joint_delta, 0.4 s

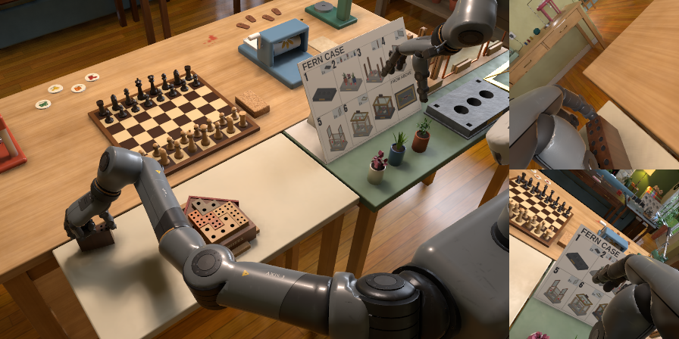R joints 84 91 -42 114 -89 93 -130, 462 -197 1138, 1 0 -100, 100 -8 1, 96, tips 17 -13 122, 29 106 123, 6 107 125, -18 107 121. L joints 62 53 -56 50 42 -86 92, 699 525 859, 0 0 -100, -14 -99 0, 52, tips 16 1 125, 27 -90 125, 6 -44 72, -13 -40 64. Torso joints 545. Base. Camera -105 571 1761, 60 -38 -71, -55 -84 -1

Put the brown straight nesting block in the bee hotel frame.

Rt500500500i500500500 L497566544623510441464485t501486501i499514500m500500496r500500495 B500500500
